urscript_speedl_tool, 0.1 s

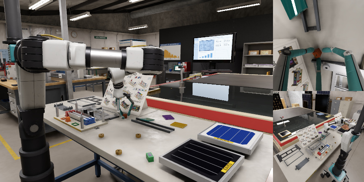R -81 353 1113, 11 94 33, -98 17 -14, 30, tips 0 -23 200, 17 10 199, -19 12 199. Base. Camera 374, 0 18 98, 100 2 0

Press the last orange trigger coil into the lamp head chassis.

speedl(in_tool([-0.004, -0.003, 0.006, -0.06, 0.12, 0.00]), a=5)
rq_move(202)
set_thumb([0.000, -0.034, 0.000])
set_index([0.023, 0.010, 0.004])
set_middle([-0.021, 0.011, 0.000])
set_base([0.000, 0.000, 0.00])
